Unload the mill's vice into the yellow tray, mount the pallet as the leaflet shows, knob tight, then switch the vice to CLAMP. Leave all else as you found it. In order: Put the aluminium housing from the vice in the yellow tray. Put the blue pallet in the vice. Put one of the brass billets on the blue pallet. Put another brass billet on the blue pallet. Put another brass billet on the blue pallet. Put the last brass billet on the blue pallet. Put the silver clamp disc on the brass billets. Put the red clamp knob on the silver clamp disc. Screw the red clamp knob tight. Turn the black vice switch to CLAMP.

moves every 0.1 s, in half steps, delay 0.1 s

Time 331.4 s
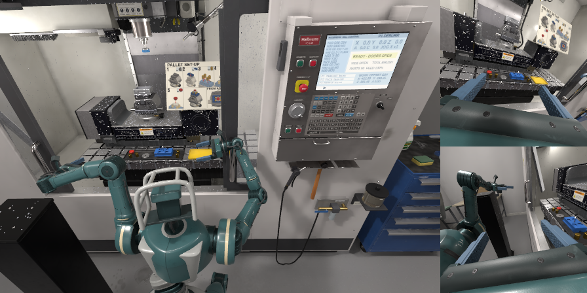C534 R463662481402518489488493599110e544714452 L333661466535513593593489466110e386636420

hold
R500498500 L500498500
R500490500e500490500 L500490500e500490500
R500480500e500480500 L500480500e500478500
R500470500e500470500 L500470500e500468500
R500462500e500462500 L500462500e500462500
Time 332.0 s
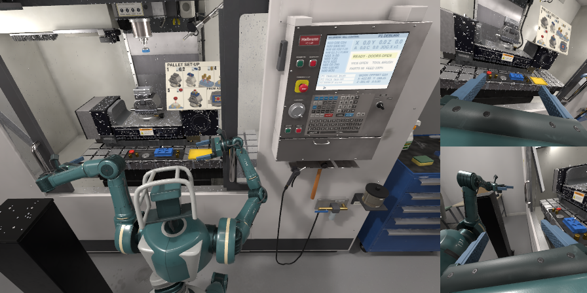C534 R463659481402518489488493599110e544710452 L333658466535513593593490466110e386632420

R500452500e500454500 L500452500e500458500
R500448500e498450502 L500448500e502456498
R500450500e498452502 L500450500e500456498
R500456500e500456500 L500456500e500458500
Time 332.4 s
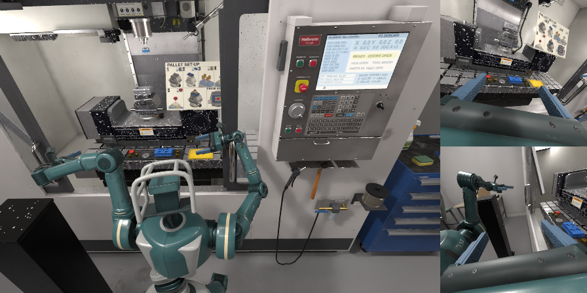C534 R463649482402518489488493599110e543699453 L333647466535513593593490466110e386623420

R500458500e502458500 L500458500e500458500
R500458500e500458500 L500460500e500458500
R500456500e500458500 L500458500e500458500
R500460500e500460500 L500460500e500458500
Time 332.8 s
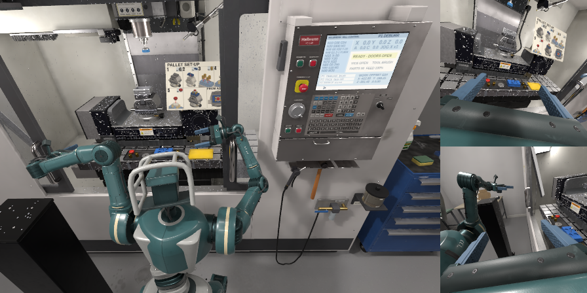C534 R463639482402518489488493599110e543690453 L333638466535513593593490466110e387614420

R500460500e500460500 L500458500e500458500
R500456500e500458500 L500456500e500458500
R500458498e500458500 L500458500e500460500
R500462500e502462498 L500462500e500460500
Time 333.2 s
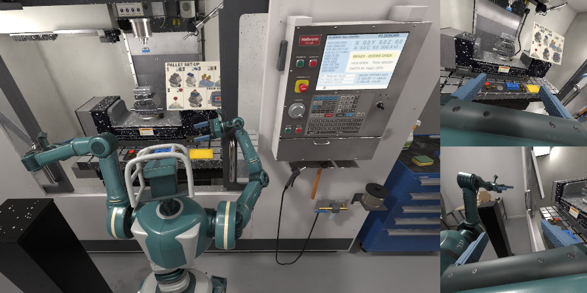C534 R463630481402518489488493599110e543681453 L333629466535513593593489466110e387605420

R500462500e502460500 L500460500e500458500
R500460500e500458500 L500460500e500458500
R500458500e500458500 L500460500e500458500
R500458500e500460500 L500460500e500458500
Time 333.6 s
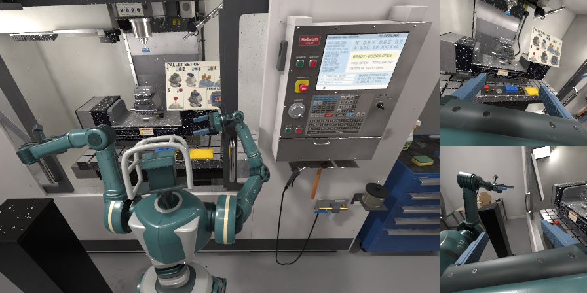C534 R463621481402518489488493599110e543672453 L333620466535513593593490466110e387596420

R500458500e500458500 L500458500e500458500
R500460500e500460500 L500460500e500460500
R500460500e500460500 L500460500e500460500
R500460500e500460500 L500460500e500460500
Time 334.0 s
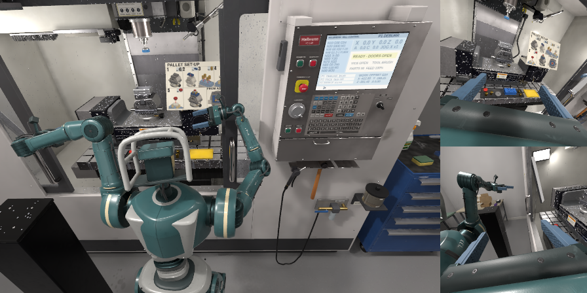C534 R463613481402518489488493599110e543663453 L333611466535513593593490466110e387587420

R500462500e500460500 L500460500e500458502
R500468500e502466498 L500468500e497458503
R500478500e502476498 L500478500e495468503
R500488500e502486498 L500488500e498484502
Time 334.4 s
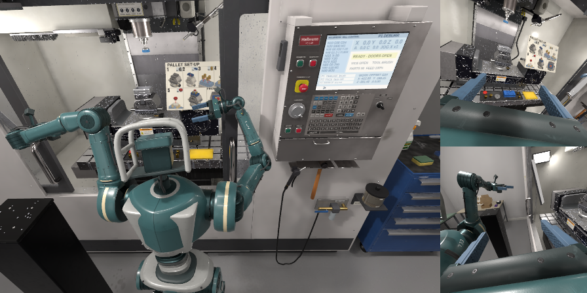C534 R463605481402518489488493599110e544656452 L333604466535513593593489466110e386579420

hold
hold
hold
R500498500
hold
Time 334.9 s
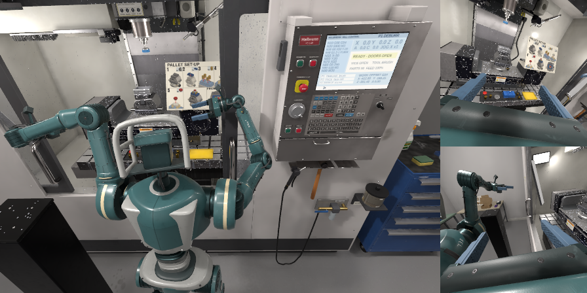C534 R463604481402518489488493599110e544656452 L333603466535513593593489466110e386578420

hold
R507498497500502498500
R517496496503506497500
R529494490504512493500e535480481
R538492484505516489500e550474470 L500500500
